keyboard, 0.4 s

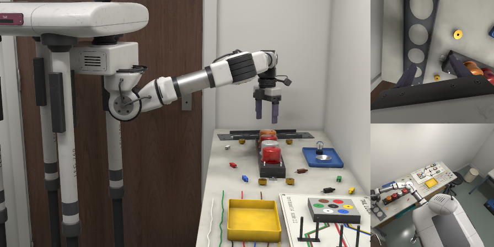R 308 442 1884, 2 100 -1, 50 -2 -87, 83. Base. Camera 1389, 0 24 97, 100 0 0

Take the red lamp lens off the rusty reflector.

> a11 r20 s86 q32 x7
